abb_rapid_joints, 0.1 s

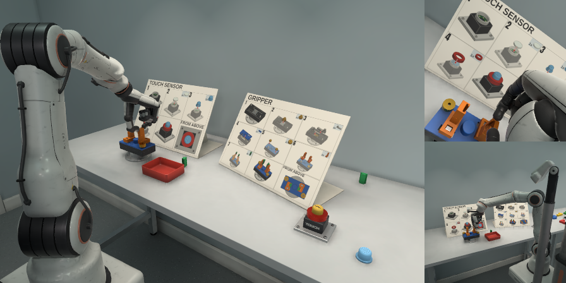R joints -32 6 103 -46 50 46, 605 266 122, 3 5 -100, 99 -14 2, 8, tips 25 44 154, 26 82 156, 9 65 89, -15 61 79, -31 60 72. Torso joints 339. Base. Camera -219 -544 521, 80 47 -37, 50 -86 -1
MoveAbsJ [-31.9,6.0,103.4,-45.6,50.0,46.5], vmax, fine, tool0;
g_MoveTo 7.7;
Set_thumb [24.7,44.2,153.9];
Set_index [25.7,81.7,155.5];
Set_middle [9.3,64.5,88.8];
Set_ring [-14.6,60.7,79.5];
Set_little [-31.3,59.5,72.3];
Set_torso [339.4];
Set_base [0.0,0.0,0.0];

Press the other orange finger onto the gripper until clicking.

MoveAbsJ [-31.9,6.5,103.7,-45.7,49.9,46.7], vmax, fine, tool0;
g_MoveTo 0.0;
Set_thumb [27.4,69.2,143.3];
Set_index [30.3,61.0,144.4];
Set_middle [9.3,64.0,89.1];
Set_ring [-14.9,61.1,79.3];
Set_little [-30.8,59.5,72.6];
Set_torso [338.3];
Set_base [0.2,0.1,0.0];
